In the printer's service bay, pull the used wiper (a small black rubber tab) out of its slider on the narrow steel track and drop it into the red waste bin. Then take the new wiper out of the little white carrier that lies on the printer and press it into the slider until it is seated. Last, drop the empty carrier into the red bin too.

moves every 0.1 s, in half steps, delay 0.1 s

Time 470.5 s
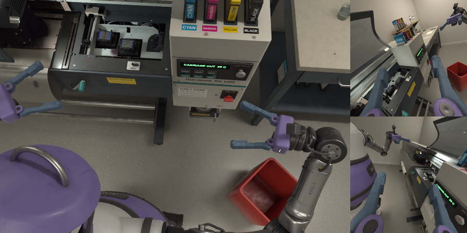C571 R535670306405514529531511595100e571717234 L419656328586512550549514414100e319704277

hold
L499504506498498500500
L497512517496494501492
L495524536493486503500
R500500500500500500497 L494538554489478504494
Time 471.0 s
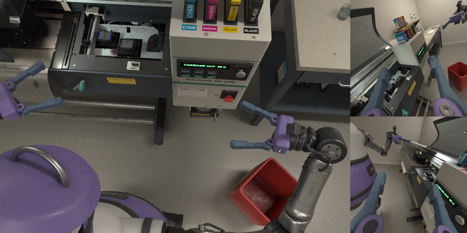C571 R535670306405514529531511595100e571717234 L418659332582515554553512416092e319705277

R498506502 L492548567487474505500
R497514505498502498492 L488554576485470505493
R490528510495504495500 L488554578483470505500
R485546517493504493490 L488554576483470505493
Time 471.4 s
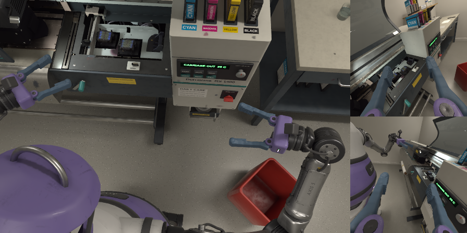C571 R533673307406517530533512594089e571718233 L416670348569525568569505428079e325708281

R482562522492506491500 L488554576483468505500
R478570525490508488489 L488554578483468505494
R477576527490508488500 L488554576483470505500
R475578527490508488490 L488556576483470505493
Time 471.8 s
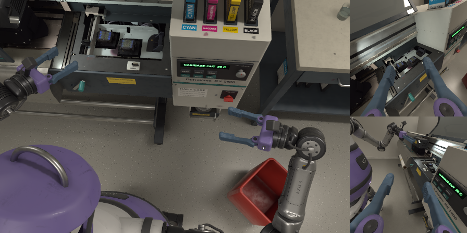C571 R529688313409526533538516591068e568721230 L414682366550537578584500446066e334712288

R475576527488510488500 L488556576485468505500
R477576529488510488489 L488554576485468507494
R477578527490508488500 L488554574483470507500
R477576527490508488490 L488554574483470505494
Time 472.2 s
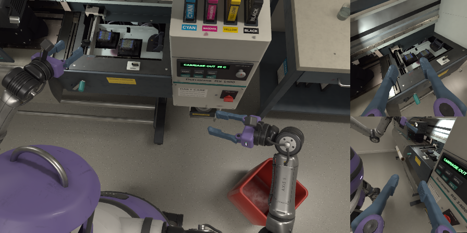C571 R523706319414537536546520587047e567722228 L411695383529549582594499467053e345713295

R477576527489510486500 L488556574485470505500
R477576527489510486492 L490558573485470505497e540480537
R478570525490508488500 L492560567487476505500e517462537
R482562524490508490500 L495564558490484502500e500456531
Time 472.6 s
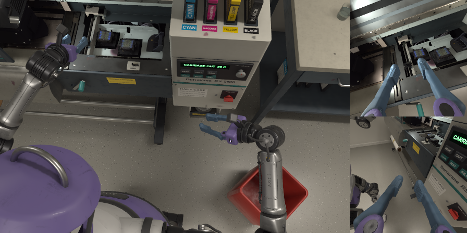C571 R518722325421548538553522582028e565724229 L410708398510560580599500488044e353709303

R487548517493506493500 L496556544496490501500e496470519
R492530510495504495500 L497538527
R495514505 L500520512
R498504502500500498497
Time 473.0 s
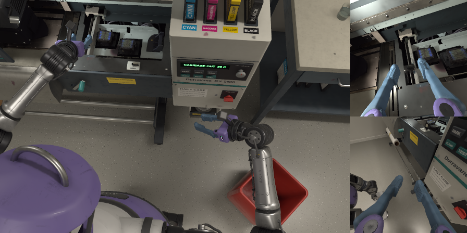C571 R516730328424553538556524579028e564725231 L409717405506561579600500493044e353705305

L500502500
hold
hold
hold
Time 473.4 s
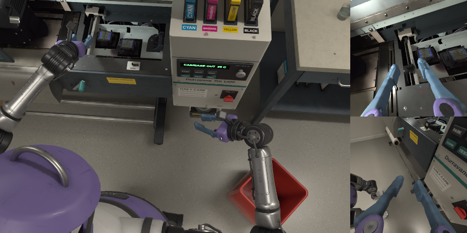C571 R516730328424553538556523579025e564725231 L409717405506561579600500492044e353705305

L499506504500500500497
L500516510500500500493e499492504
L501528516
L500534520
L501532516
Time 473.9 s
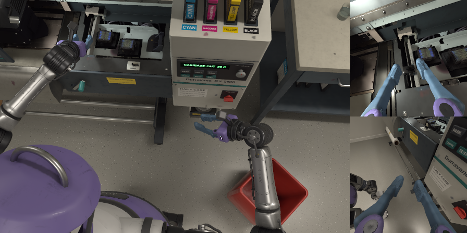C571 R516730328424553538556523579025e564725231 L409722408506561579600500492037e354705306

L500522510
L501512504
L502506500
hold
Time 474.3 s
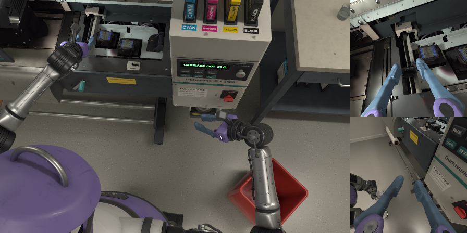C571 R516730328424553538556523579025e564725231 L409726410506561579600500492037e355706306

L500500500
L500500500500500500463
hold
hold
hold
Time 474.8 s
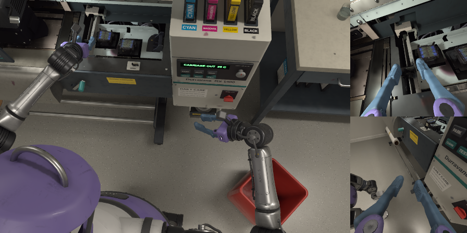C571 R516730328424553538556524579025e564725231 L409726410506561579600500492027e355706306

hold
hold
L500498500
L500494498
L500486498
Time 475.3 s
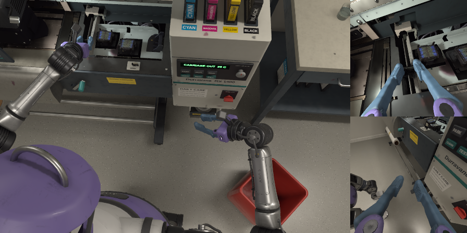C571 R516730328424553538556524579025e564725231 L409726410506561579600500492023e355706306

L499474496
L499466496
L498474500
L498480502
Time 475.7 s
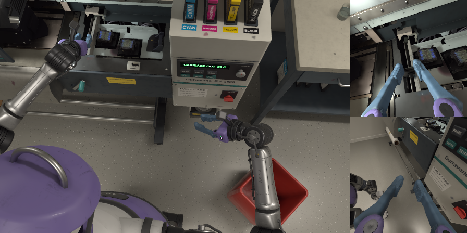C571 R516730328424553538556523579025e564725231 L409720409506561579600500492023e355704307

L500486500
hold
hold
R500500500
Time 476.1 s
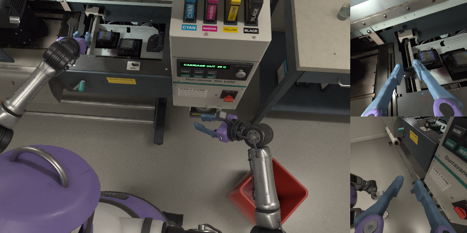C571 R516730328424553538556524579025e564725231 L409718409506561579600500492023e355703307

L500500498
L500490490
L502482479498500498500
L514474459493504495500
L531470439488508490500
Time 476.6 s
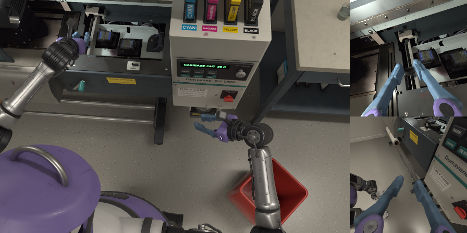C571 R516730328424553538556524579025e564725231 L410716406507562578600499492023e352703306

L554478429484512483500
L567488426481516477500
L576494426479516476500
L580498428479514476500
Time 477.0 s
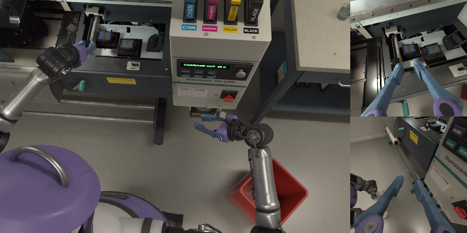C571 R516730328424553538556524579025e564725231 L422711390523569569597484483023e353705305

L582500429481510475500
L580506430483508473500
L583512433485508472500
L584518437485508472500
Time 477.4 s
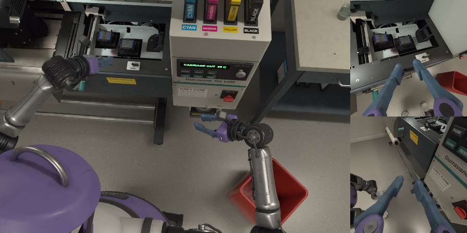C571 R516730328424553538556524579025e564725231 L439712374542571556591462480023e359711303

L584524439484508470500
L583532443484506470500
L580540448484506470500
L578548452484506470500
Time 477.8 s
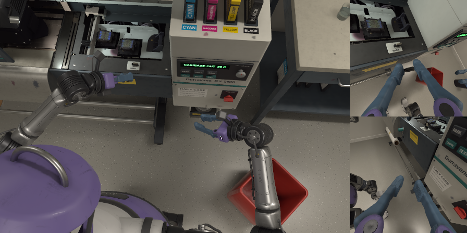C571 R516730328424553538556523579025e564725231 L458718361560566545579441482023e366721297

L577554457482506471500
L578556459482506471500
L576560461484506470500
R498502500 L572562464486506472500
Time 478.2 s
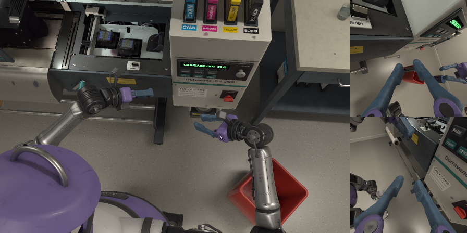C571 R516730328424553538556523579025e564725231 L476730351576556534563423488023e375730288

R491508504 L569558466487504474500
R480516512e483514509 L563552470487504476500
R463528521 L545540479490502481500
R448540528 L526524487494500489500
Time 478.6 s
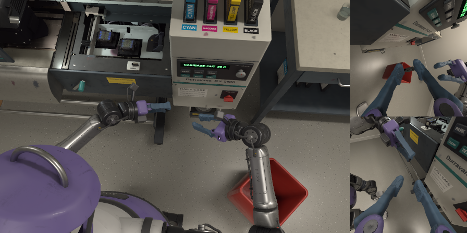C571 R513733330424553538556523579025e561727233 L490742344586544526547412494023e381734280

R443542531 L513510493497500494500
R444540529
R450536526 L500500500
R455532523
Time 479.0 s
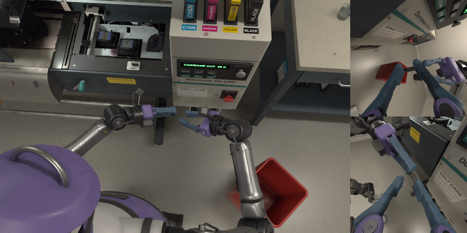C571 R500742336424553538556524579025e554732239 L493745343588541525543410496023e383735279

R467524517
R476516513
R487508507
R496502501
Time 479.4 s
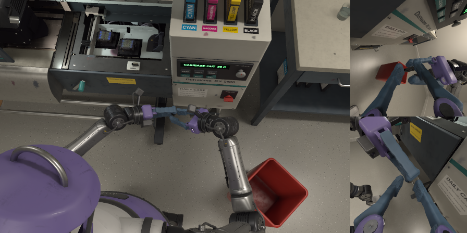C571 R493747340424553538556524579025e550733242 L493745343588541525543410496023e383735279

Re493506495
R502500500500502500475
hold
hold
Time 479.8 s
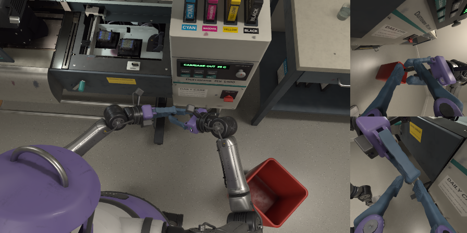C571 R493747340425553539557524579024e549734242 L493745343588541525543410496023e383735279

hold
hold
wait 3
L500500500500500500521
hold
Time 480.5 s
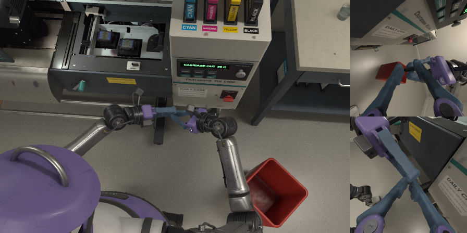C571 R493747340425553539557524579004e549734242 L493745343588541525543410496023e383735279

hold
hold
hold
hold
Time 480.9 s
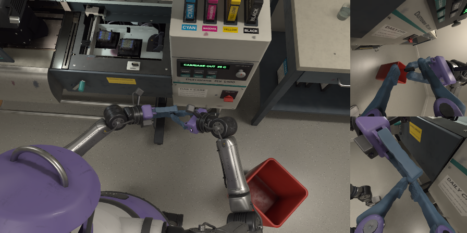C571 R493747340425553539557524579004e549734242 L493745343588541525543410496044e383735279

R505500495 L496498503
R516502489 L489494508
R534508477500502500500 L479486516502500502500
R557520467500508498500 L468474522503502506500
R572534462500516498500 L463460517504502511500
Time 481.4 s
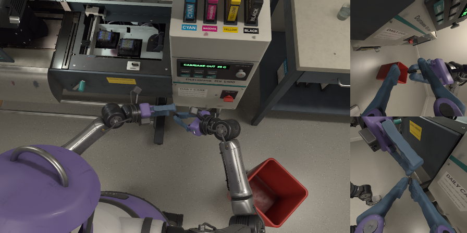C571 R499748336425554540558523578004e553733234 L489742345587542525544410495044e380734282

R578546461499524496500 L465446507508500519500
R580552460499528494500e500492416 L470440504511500526500
R580552462499528494500e493494422 L473444509512500528500
R581554464499528494500e491492430 L475450519511500526500
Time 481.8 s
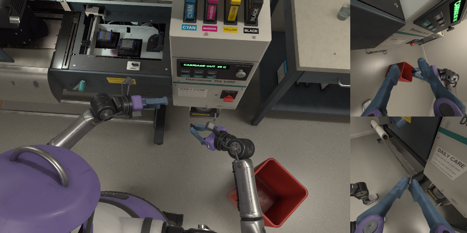C571 R516758327436556552572522566004e554731216 L482730348580553528558419489044e376728290

R580554462498528492500e490490435 L476452525511498526500
R580554462498528492500e484490440 L477454529513498526500
R580554462499528494500e482494448 L475456531513498526500
R580554462499528494500e479494455 L474458534512498528500
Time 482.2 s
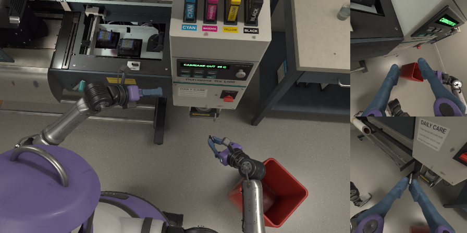C571 R534770319451559564585518548004e551729203 L476720353568565535573434483044e377719300

R580554462499528494500e478496461 L472460534512496528500
R582554462499528494500e478498468 L470462532513496526500
R582552460497528494500e477500474 L469464530513496526500
R580552460497528494500 L469466530513496526500
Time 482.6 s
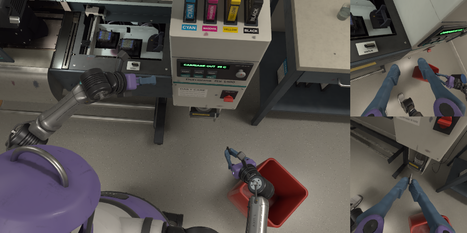C571 R553782310468561572594515529004e546728196 L470711361552574543585452479044e378709308

R580554462498528492500 L471470528513494524500
R582554462498528492500 L470476526515492524500
R582552460499528494500 L472482524517492523500
R582552460499528494500 L476488521518490521500
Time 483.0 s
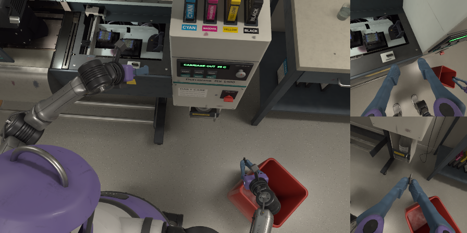C571 R571794301486563576599511508004e542729194 L463705367535576554594471480044e378701313

R582552460499530494500 L479496520520490521500e489466516
R580552460497530494500 L481502520520488519500e483460518
R582552460497528493500 L483508519519488517500e489464514
R582554460498528492500 L489518518521488514500e494472511
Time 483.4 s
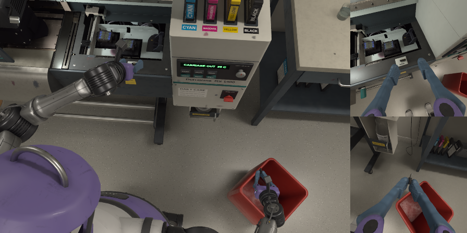C571 R589805292506564576599507486004e539732198 L458704371519571568598488485044e376694316

R582554460499528494500 L492528520521488514500e500476510
R580550460497528494500 L494540523516490511500e502478508
R576548461497526494500 L499548529509494506500e502476508
R561540468499522494500 L501546524505498503500e502478508
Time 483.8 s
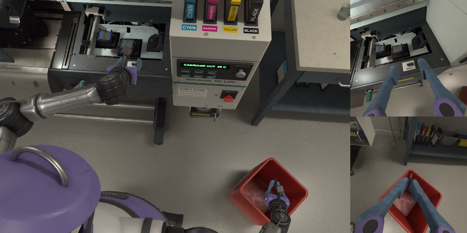C571 R607817283524564573594503466004e539736208 L457712376507562578600499492044e376688318

R541526480499516496500 L501532516e499486504
R520514490498508498500 L500516508e500492502
R509504496
L500502500
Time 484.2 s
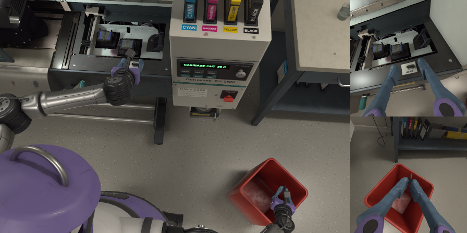C571 R615822278532564569590500457004e540737213 L457717380506561579600501492044e376686319

hold
R500500500
R500500500500500500524 L500504502500500500497
L502510510e500494502
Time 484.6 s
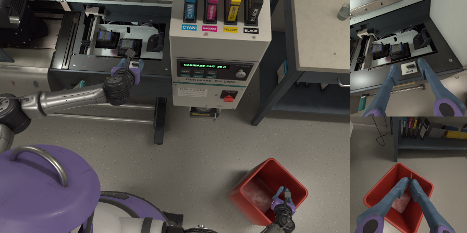C571 R615822278533564569590500457005e540737213 L457718380506561579600500492044e376686319

L503520516500500500493e505486505
L504528522e509486504
L504530520e511486504
L500526512e505488503
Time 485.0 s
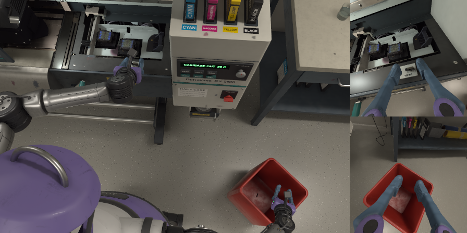C571 R615822278533565569590500457030e540737213 L458724384506561579600501492037e378683320

L499516506e503488504
L500508502e503488504
Le502492502
hold
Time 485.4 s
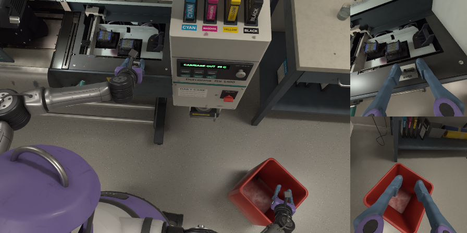C571 R615822278532565569590500457030e540737213 L458726385506561579600500492037e378681320

hold
hold
L500500500500500500463
hold
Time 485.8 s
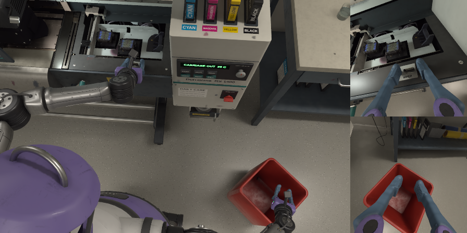C571 R615822279533564569590500457030e540737213 L458726385506561579600500492037e378681320

hold
hold
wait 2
L500498500
L500494500
